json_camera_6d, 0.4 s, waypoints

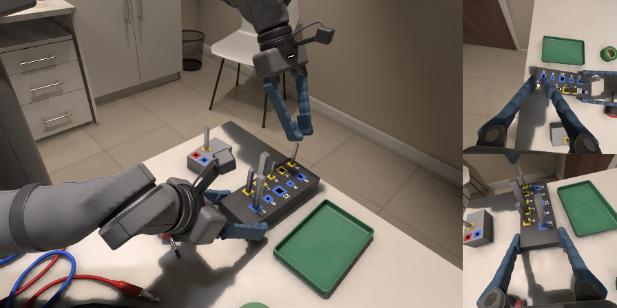R 14 107 562, 52 20 83, 66 52 -54, 80. L 132 -43 609, 30 93 24, -75 38 -55, 15. Camera 465, 7 -77 -64
{"right": {"position": [0.014, 0.107, 0.562], "rotation": [0.538, -0.831, -0.141, 0.661, 0.520, -0.541], "gripper": 0.080}, "left": {"position": [0.132, -0.043, 0.609], "rotation": [0.596, 0.015, -0.803, -0.747, 0.378, -0.547], "gripper": 0.015}}

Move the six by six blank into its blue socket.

{"right": {"position": [0.015, 0.107, 0.561], "rotation": [0.539, -0.830, -0.140, 0.660, 0.520, -0.542], "gripper": 0.070}, "left": {"position": [0.130, -0.023, 0.628], "rotation": [0.603, 0.016, -0.797, -0.740, 0.385, -0.552], "gripper": 0.015}}
